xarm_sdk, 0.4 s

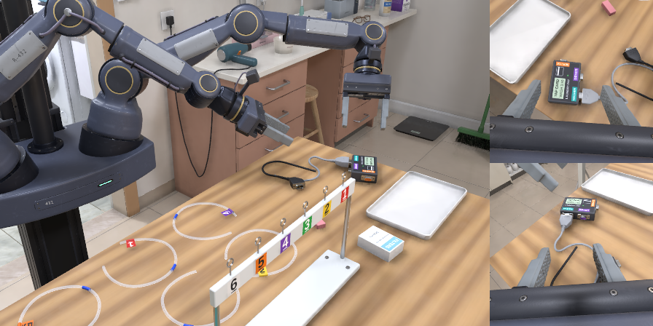R 440 413 102, 52 68 -52, 79 -61 -1, 56. L 541 578 116, 42 -51 -75, -78 -63 0, 79. Camera 1187 -345 605, -67 57 -48, 65 76 0
right.set_servo_cartesian([440.2, 412.9, 102.0, -179.1, -58.7, 51.7])
right.set_gripper_position(432)
left.set_servo_cartesian([541.4, 578.4, 115.6, -179.7, -41.2, -51.1])
left.set_gripper_position(610)

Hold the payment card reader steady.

right.set_servo_cartesian([455.7, 458.3, 56.8, -179.6, -57.9, 50.4])
left.set_servo_cartesian([554.1, 577.6, 85.1, -180.1, -40.2, -51.9])
